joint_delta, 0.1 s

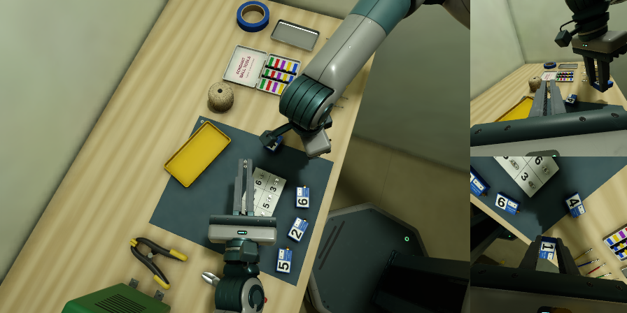R joints 95 24 -99 107 -80 94 -146, 510 -104 93, -16 -20 -97, 76 -65 1, 34. L joints 96 50 -123 123 121 21 140, 607 51 169, 49 -85 -19, -87 -50 0, 8. Torso joints 651. Camera 520 177 732, 20 -22 -95, -84 -54 -5

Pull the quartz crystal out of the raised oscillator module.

R488463476591447486407490 L499500500500499500500492
